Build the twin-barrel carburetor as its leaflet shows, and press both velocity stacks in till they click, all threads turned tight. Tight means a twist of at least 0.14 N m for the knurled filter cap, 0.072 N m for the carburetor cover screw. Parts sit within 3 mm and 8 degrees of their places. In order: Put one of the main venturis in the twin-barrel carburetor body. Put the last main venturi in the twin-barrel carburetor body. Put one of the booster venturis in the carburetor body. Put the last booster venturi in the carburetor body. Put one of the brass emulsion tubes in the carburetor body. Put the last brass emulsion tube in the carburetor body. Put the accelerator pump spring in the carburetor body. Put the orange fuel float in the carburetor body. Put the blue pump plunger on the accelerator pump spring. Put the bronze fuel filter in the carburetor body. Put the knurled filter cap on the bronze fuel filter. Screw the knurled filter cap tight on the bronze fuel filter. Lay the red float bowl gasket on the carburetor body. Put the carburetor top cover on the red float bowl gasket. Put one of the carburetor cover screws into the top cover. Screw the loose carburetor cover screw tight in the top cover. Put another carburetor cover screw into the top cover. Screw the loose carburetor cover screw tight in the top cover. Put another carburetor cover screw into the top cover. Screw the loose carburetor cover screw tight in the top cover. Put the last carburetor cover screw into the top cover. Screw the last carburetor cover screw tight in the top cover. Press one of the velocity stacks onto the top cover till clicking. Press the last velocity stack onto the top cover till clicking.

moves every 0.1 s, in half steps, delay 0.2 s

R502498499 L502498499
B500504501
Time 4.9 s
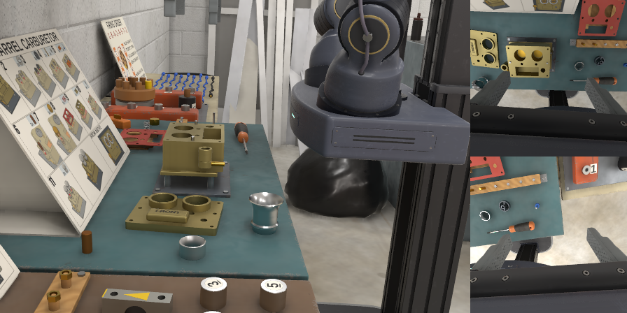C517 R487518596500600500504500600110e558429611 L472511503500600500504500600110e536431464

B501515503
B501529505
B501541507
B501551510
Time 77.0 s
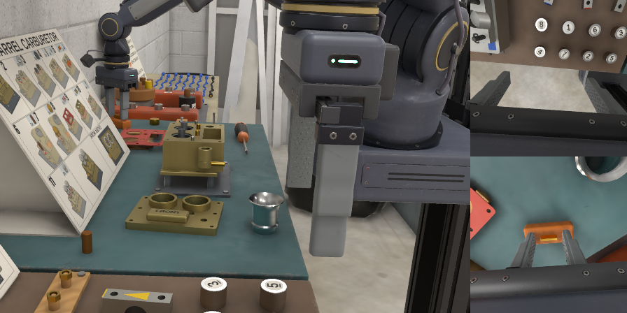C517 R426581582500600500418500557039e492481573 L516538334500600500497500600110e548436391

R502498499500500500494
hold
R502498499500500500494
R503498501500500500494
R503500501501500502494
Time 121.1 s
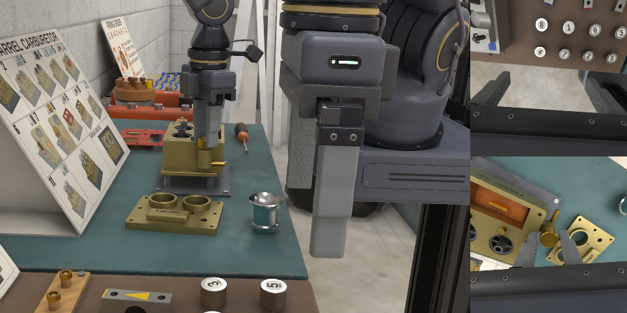C517 R490563465500600500553500415033e542447478 L516538333500600500497500600110e548436391

R501498502500416500500
R501500502500402500500
R501498502500396500500
R501498502500396500500
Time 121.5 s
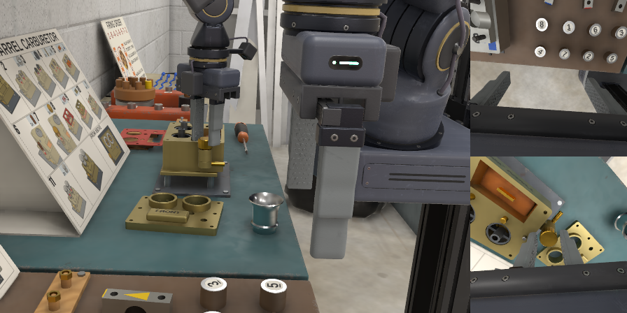C517 R490562465500600500583500445033e539445481 L516538333500600500497500600110e548436391

R503498501500396500500
R503500501500400500500
R503500503500398500500
R501498502498398501500
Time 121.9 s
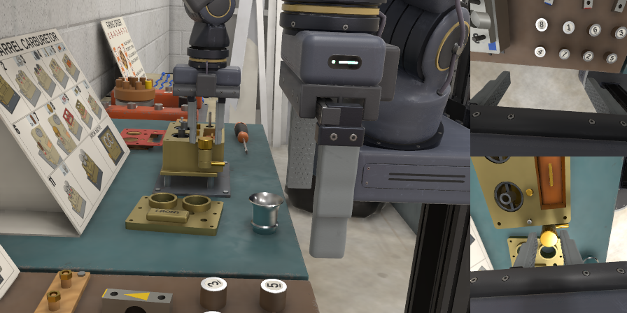C517 R490562465500600501598500521033e533442488 L516538333500600500497500600110e548436391

R501498502500398500500
R501498502500398500500
R503500501500396500500
R503500503500400500500
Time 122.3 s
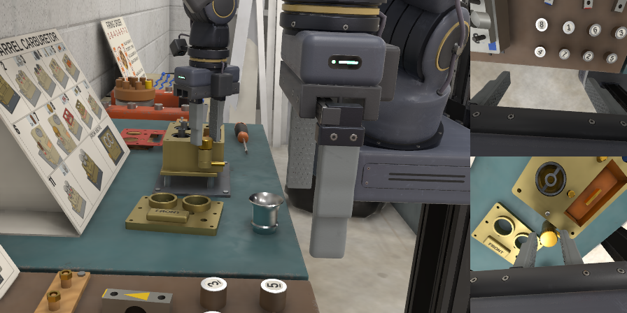C517 R490562465500600500554500584033e525441496 L516538333500600500497500600110e548436391

R503498501500398500500
R501498502500398500500
R501498502500398500500
R501500502500396500500
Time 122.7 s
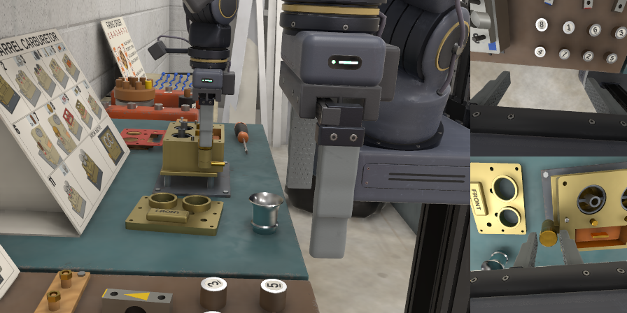C517 R490562465500600500478500598033e519441503 L516538333500600500497500600110e548436391

R503500501500398500500
R503498503500398500500
R503498503500396500500
R501500502500396500500
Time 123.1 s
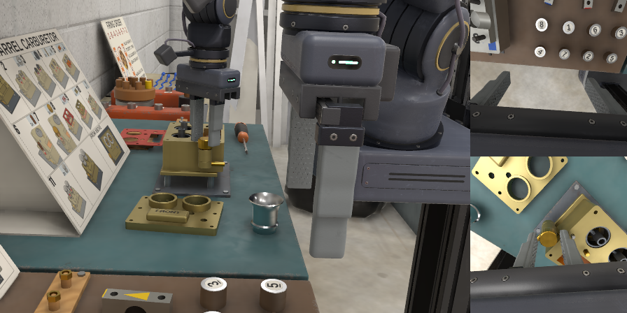C517 R490562465500600500415500553033e512443510 L516538333500600500497500600110e548436391

R501500502500396500500
R503500501500398500500
R503500501500400500500
R501498502500398500500
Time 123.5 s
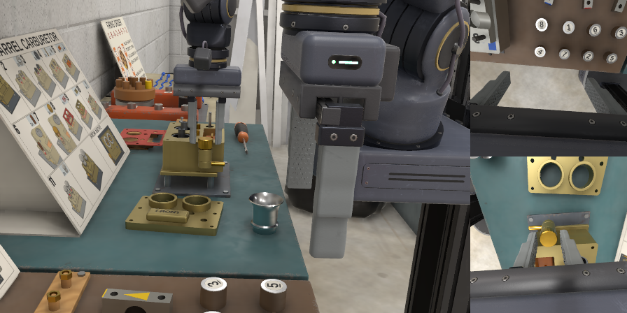C517 R490562465500600500403500477033e505447517 L516538333500600500497500600110e548436391

R501498502500396500500
R503500503500398500500
R503500503500396500500
R501498502500398500500
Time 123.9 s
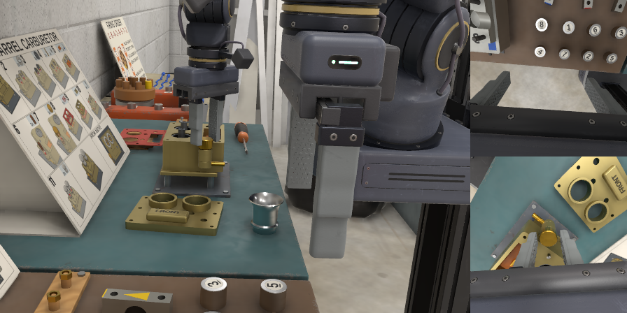C517 R490562465500600500448500415033e499451522 L516538333500600500497500600110e548436391

R501498502500398500500
R503500501500398500500
R503500501498396501500
R503500501498396501500
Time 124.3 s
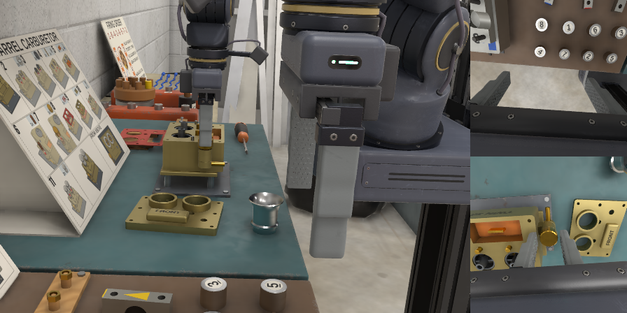C517 R490562465500600501524501403033e494456527 L516538333500600500497500600110e548436391

R502500504500406500500e475534523
R502498504500442500500
R501498502
R503498501500498500500
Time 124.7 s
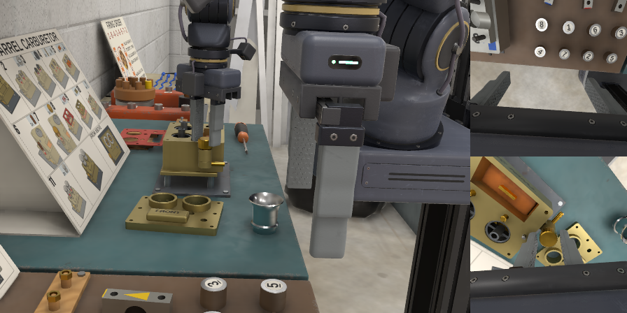C517 R490562465500600500582500443033e490462532 L516538333500600500497500600110e548436391

R503500501
R503500501500500500492
hold
hold
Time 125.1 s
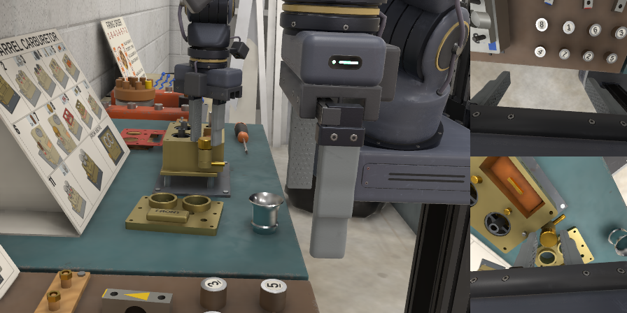C517 R490562465500600500585500447033e490462531 L516538333500600500497500600110e548436391

hold
hold
R501498502500500500492
hold
hold
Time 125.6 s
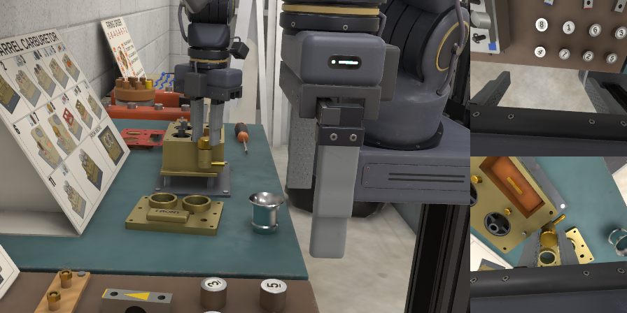C517 R490562465500600500584500447025e490462531 L516538333500600500497500600110e548436391

R503498501500508500500
R503498501500544500500
R503498501498584501500
R501498502498600501500
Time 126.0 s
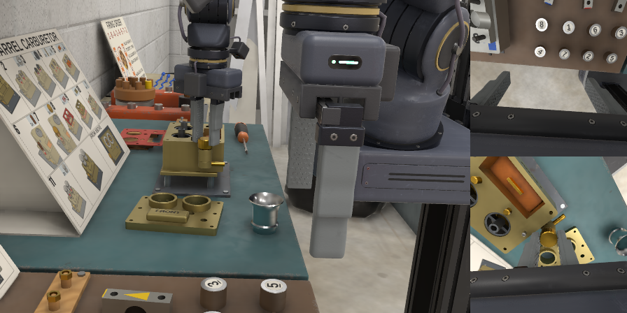C517 R490562465500600501580500440025e491461531 L516538333500600500497500600110e548436391

R501498502500602500500
R501498502500602500500
R501498502500602500500
R501498502500604500500
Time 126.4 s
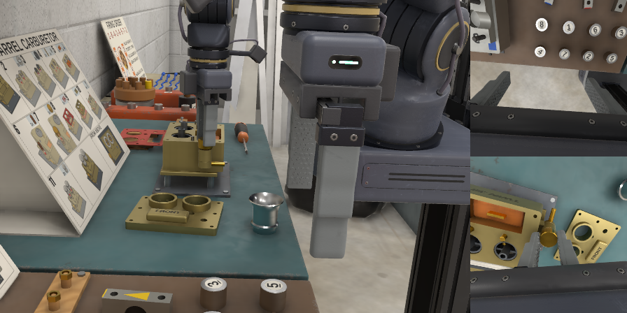C517 R490562465500600500518500402025e495455527 L516538333500600500497500600110e548436391

R501498502501604502500
R501498502501602502500
R502498504500604500500
R502498504500602500500
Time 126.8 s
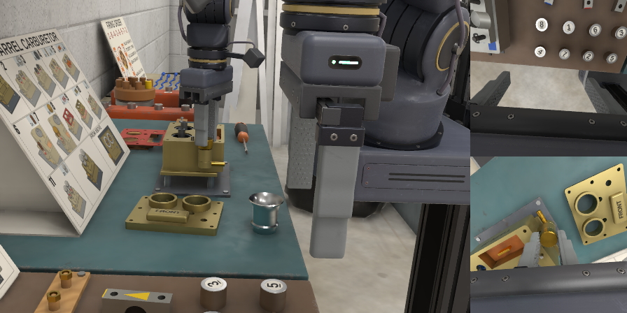C517 R490562465500600500443500418025e501450521 L516538333500600500497500600110e548436391

R502498504500604500500
R502498504500604500500
R502498504502604499500
R502498504502602499500
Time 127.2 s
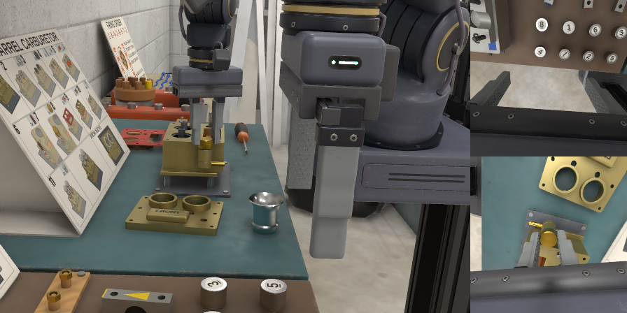C517 R490563465500600499401500484025e506446516 L516538333500600500497500600110e548436391

R502498504500602500500
R503498503500604500500
R503498503500604500500
R503498503500602500500
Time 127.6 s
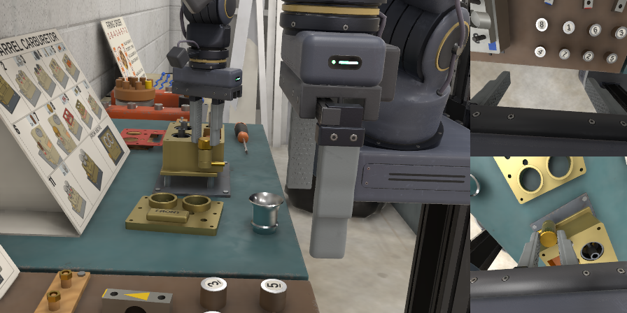C517 R490563465500600499419501558025e513443510 L516538333500600500497500600110e548436391

R503498503502602499500
R503498503502602499500
R503498503500602500500
R503498503500602500500e524498470
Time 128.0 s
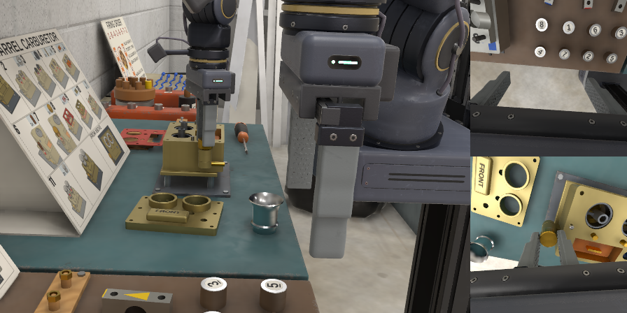C517 R490563465500600500485500599025e519441502 L516538333500600500497500600110e548436391

R503498501500602500500
R503498501500604500500
R503498501500602500500
R503498501500602500500
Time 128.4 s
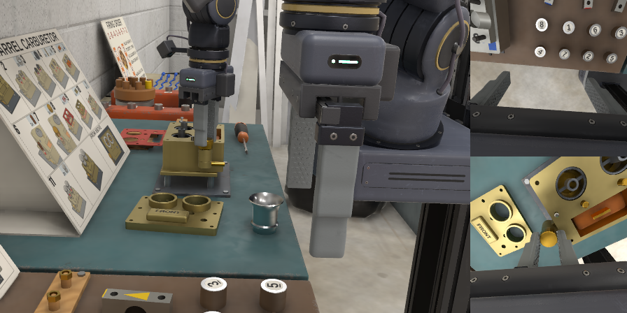C517 R490563465500600500560500580025e526441496 L516538334500600500497500600110e548436391

R503498501500604500500
R503498501500604500500
R503498501500602500500
R503498501500604500500
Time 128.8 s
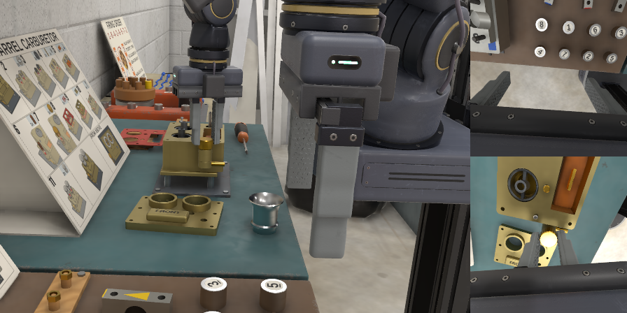C517 R490563465500600500599500514025e533442488 L516538333500600500497500600110e548436391

R501498502500604500500
R501498502500602500500
R501498502500594500500
R501498502500558500500
